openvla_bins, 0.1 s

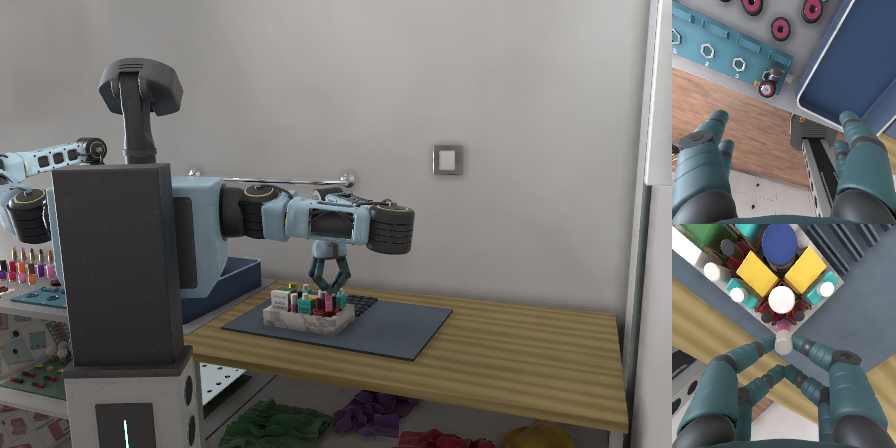R -14 160 1527, 2 98 20, 96 -8 28, 12, tips 19 -14 130, 19 14 130, -19 6 129, -19 -5 129. L -676 9 1728, 2 98 20, 100 -2 -1, 112, tips 19 66 131, 19 -66 131, -19 -66 131, -19 66 131. Base. Camera 599, -2 -98 -20

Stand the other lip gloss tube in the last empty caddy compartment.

128 132 129 128 128 128 0 128 128 128 128 128 128 128 128 128 128 128 128 128 128 128 128 128 128 255 128 128 128 128 128 128 128 128 128 128 128 128 128 128 128
